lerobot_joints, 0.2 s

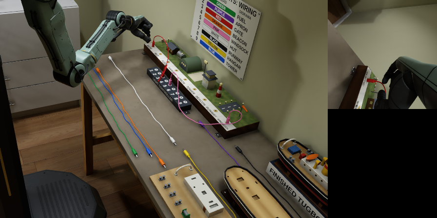R joints -36 12 104 -15 -54 -46, 646 324 106, 75 -26 -61, 38 92 8, 10, tips 22 36 128, 24 76 130, 8 53 82, -14 50 72. Torso joints 614. Base. Camera -91 -1141 916, 41 69 -60, 89 -44 10
{"j1.pos": -36.4, "j2.pos": 12.0, "j3.pos": 103.8, "j4.pos": -15.1, "j5.pos": -53.7, "j6.pos": -46.1, "grip.pos": 8, "thumb_x.pos": 21.6, "thumb_y.pos": 35.9, "thumb_z.pos": 128.2, "index_x.pos": 23.6, "index_y.pos": 75.9, "index_z.pos": 130.2, "middle_x.pos": 7.8, "middle_y.pos": 53.3, "middle_z.pos": 82.1, "ring_x.pos": -13.5, "ring_y.pos": 50.2, "ring_z.pos": 72.5, "t1.pos": 613.6, "forward.pos": 0.0, "left.pos": 0.0, "turn_left.pos": 0.0}

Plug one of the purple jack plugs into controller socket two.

{"j1.pos": -32.1, "j2.pos": 11.8, "j3.pos": 109.5, "j4.pos": -14.1, "j5.pos": -64.1, "j6.pos": -42.2, "grip.pos": 9, "thumb_x.pos": 22.0, "thumb_y.pos": 35.5, "thumb_z.pos": 127.9, "index_x.pos": 23.6, "index_y.pos": 76.5, "index_z.pos": 130.1, "middle_x.pos": 7.8, "middle_y.pos": 52.3, "middle_z.pos": 88.1, "ring_x.pos": -13.5, "ring_y.pos": 49.2, "ring_z.pos": 78.5, "t1.pos": 613.6, "forward.pos": 0.0, "left.pos": 0.0, "turn_left.pos": 0.0}
